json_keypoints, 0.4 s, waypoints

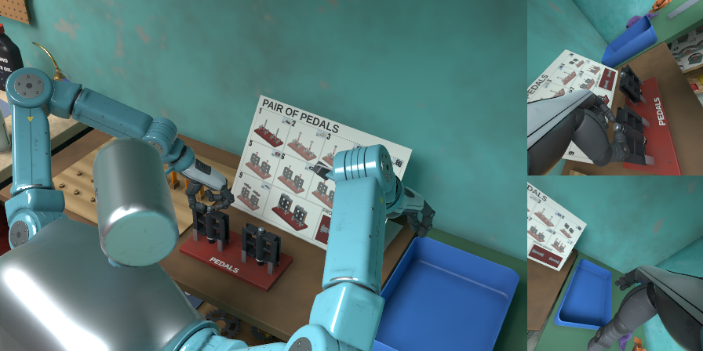R 422 -340 361, 0 0 -100, 97 -26 0, 96, tips 15 -12 123, 21 106 124, 4 106 125. L 476 150 115, 0 0 -100, -67 74 0, 11, tips 18 -28 107, 18 -65 108, 6 -43 74. Base. Camera -293 -671 1067, 61 52 -60, 66 -75 1
{"right": {"points": [421.7, -340.2, 481.1, 365.6, -325.2, 361.1, 477.7, -355.0, 361.1], "thumb": [15.0, -12.1, 123.1], "index": [21.2, 105.6, 124.2], "middle": [4.0, 106.3, 125.3]}, "left": {"points": [475.1, 149.7, 235.4, 465.2, 161.6, 115.4, 486.1, 138.8, 115.4], "thumb": [17.6, -28.3, 106.6], "index": [17.7, -65.4, 107.8], "middle": [6.1, -43.2, 73.7]}, "base": [0.0, 0.0, 0.000]}

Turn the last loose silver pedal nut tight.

{"right": {"points": [421.8, -340.2, 481.0, 365.8, -325.2, 361.0, 477.9, -355.0, 361.0], "thumb": [15.0, -12.0, 123.1]}, "left": {"points": [475.0, 150.2, 235.2, 459.1, 154.0, 115.3, 489.8, 147.0, 115.2], "thumb": [17.5, -28.4, 106.6], "index": [17.1, -64.6, 107.6], "middle": [5.8, -43.6, 73.0]}}
